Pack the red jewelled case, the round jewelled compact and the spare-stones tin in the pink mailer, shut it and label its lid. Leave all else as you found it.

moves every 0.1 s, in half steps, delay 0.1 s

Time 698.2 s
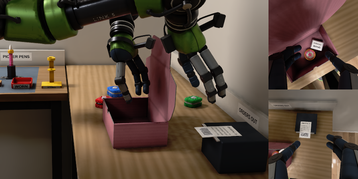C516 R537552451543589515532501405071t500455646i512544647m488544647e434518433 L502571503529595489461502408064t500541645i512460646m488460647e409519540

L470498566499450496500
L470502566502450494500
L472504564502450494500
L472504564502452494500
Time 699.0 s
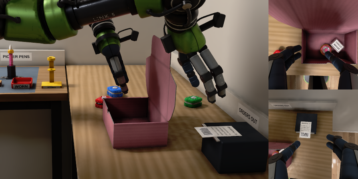C516 R537552451543589515532501405071t500455646i512544647m488544647e434518433 L493572525534594508516503401064t500541645i512460646m488460647e387519543

L472504564502452494500
L473504563502452494500
L472504564501450496500
L470504564501450496500
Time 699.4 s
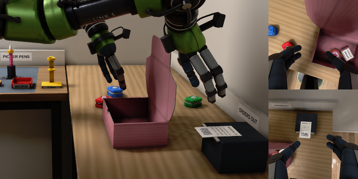C516 R537551451543589515532501405071t500455646i512544647m488544647e434518433 L489572535533593518542503409064t500541645i512460646m488460647e378518543

L472504564502450494500
L472504564502452494500
L473504563502452494500
L473506563502452494500
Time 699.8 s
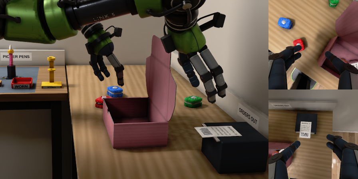C516 R537552451543589515532500405071t500455646i512544647m488544647e434518433 L485573546529592527566502425064t500541645i512460646m488460647e372517542

L473512563501450496500
L474526561501452496500
L478546556501458496500
L482550543501468496500
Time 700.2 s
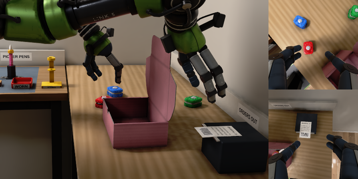C516 R537551451543589515532500405071t500455646i512544647m488544647e434518433 L481576556522591535584501445064t500541645i512460646m488460647e368516541

L489538526
hold
hold
hold
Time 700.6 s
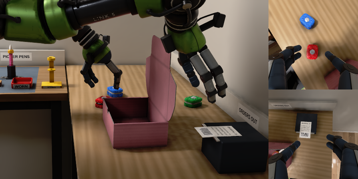C516 R537552451543589515532500405071t500455646i512544647m488544647e434518433 L479582560519591537589500454064t500541645i512460646m488460647e368516540

hold
L498526499500498500500t500496500i500504500m500504500
L496550499t500495500i500505500m500505500
L499566497t500495500m500505500
L499564497t500495500i500505500m500505500
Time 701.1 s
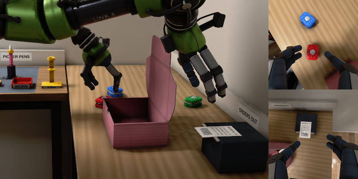C516 R537551451543589515532500405071t500455646i512544647m488544647e434518433 L479585561519591538589500455059t500538645i512463646m488462647e368516540

L498552499t500495500i500505500m500505500
L496536499t500495500m500505500
L496520499t500495500i500505500m500505500
L498508499t500495500i500504500m500505500
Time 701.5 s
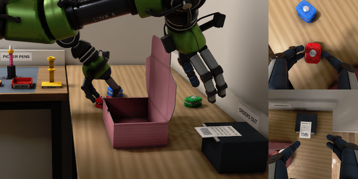C516 R537552451543589515532500405071t500455646i512544647m488544647e434518433 L479594560519591538590500455048t500533645i512468646m488467647e371517541

Lt500495500i500504500m500505500
L498498499t500495500i500504500m500505500
L498488499t500500501i500504500m500505500
L500474500t500499500i500500501m500501500
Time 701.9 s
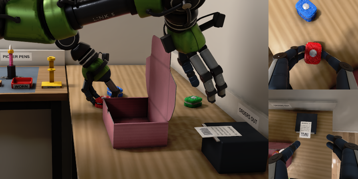C516 R537551451543589515532500405071t500455646i512544647m488544647e434518433 L479595560519591538589500455040t500528646i512471646m488471647e371517541

L499450502t500494498i500502499m500503499
L497430501t500489497i500505499m500505499
L496422501t500488496i500508498m500508498
L496426499
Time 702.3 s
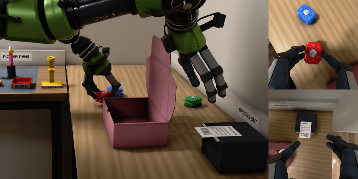C516 R537552451543589515532500405071t500455646i512544647m488544647e434518433 L479589560519591538589500455039t500527645i512472647m488472647e369516541

L498446499i500510498m500510498
hold
Lt500490498
hold
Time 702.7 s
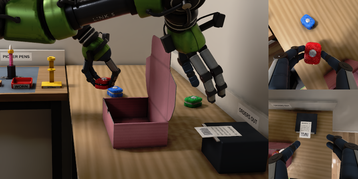C516 R537551451543589515532500405071t500455646i512544647m488544647e434518433 L479580560519591537589500455037t500526645i512472647m488472647e367516540

hold
L517478472502504501500
L538460442502508501500
L561458409500514500500
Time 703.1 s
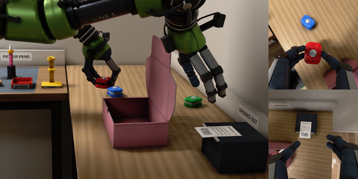C516 R537551451543589515532500405071t500455646i512544647m488544647e434518433 L479579560519591538589500455037t500527645i512472647m488472647e368516541

L573470392500516500500
L579484382498518499500
L580490380498518499500
L580498380498518499500
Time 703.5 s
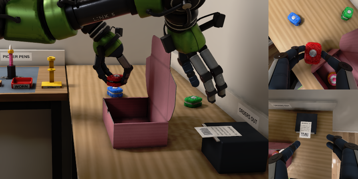C516 R537552451543589515532500405071t500455646i512544647m488544647e434518433 L490573544522590537585501448037t500527645i512472647m488472647e378518545

L573510386498516499500
L558542410500514500500
L537572439
L518588468
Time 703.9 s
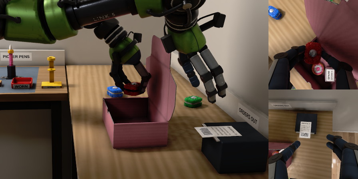C516 R537552451543589515532500405071t500455646i512544647m488544647e434518433 L503575526525590534580500440037t500527645i512472647m488472647e393520543

L507586488
L499572497
L498556499
L497538501
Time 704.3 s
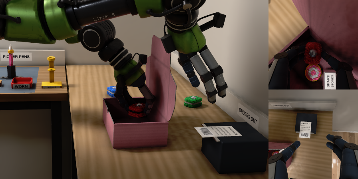C516 R537552451543589515532500405071t500455646i512544647m488544647e434518433 L506589522525590534579501439037t500527645i512472647m488472647e398520542

L497526501
hold
hold
hold
